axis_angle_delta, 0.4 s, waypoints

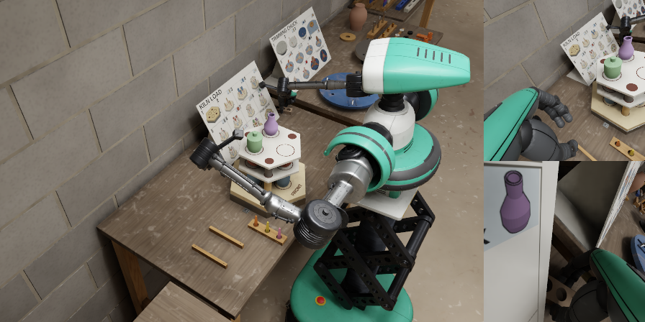R 619 -387 19, 0 1 -100, 27 -96 -1, 28, tips 15 23 124, 24 66 126, 6 66 126, -10 40 65, -21 39 58. L 378 419 385, -18 -29 -94, -87 50 2, 25, tips 15 -27 125, 24 -67 125, 7 -67 125, -10 -40 66, -21 -40 59. Base. Camera -228 1168 1322, 42 -60 -68, -82 -57 -1

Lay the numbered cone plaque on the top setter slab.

right position: -0.2 0.2 2.1; rotation: -0.01 0.01 1.00 0.8; gripper: 1.2; thumb: 0.1 1.6 -0.4; index: -0.1 -0.8 -0.3; middle: 0.0 -0.8 -0.3; ring: 0.0 0.0 -0.4; little: 0.0 0.0 -0.4
left position: 0.0 0.0 0.0; gripper: 2.5; thumb: 0.0 0.0 0.0; index: 0.0 -0.1 0.0; middle: 0.0 -0.1 0.0; ring: 0.0 0.0 0.0; little: 0.0 0.0 -0.1
base: 0.0 0.0 0.0
